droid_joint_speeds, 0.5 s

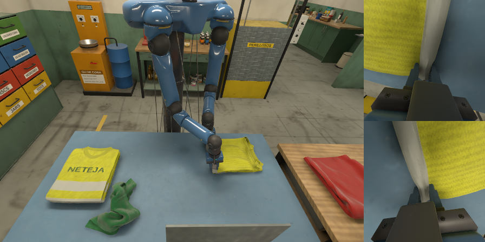R joints -9 14 75 6 -84 -139, 535 -116 819, 8 12 -99, 53 84 15, 26. L joints -44 2 91 -8 -95 11, 362 -15 818, 8 12 -99, -53 -84 -14, 28. Torso joints 756. Base. Camera 901 -652 1690, -61 46 -65, 57 82 5

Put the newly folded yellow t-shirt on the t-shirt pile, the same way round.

[-0.02, 0.04, -0.05, 0.00, -0.01, 0.02, 0.92, 0.03, 0.00, 0.00, 0.00, 0.00, -0.03, 0.92, 0.000, 0.000, 0.000, 0.000]
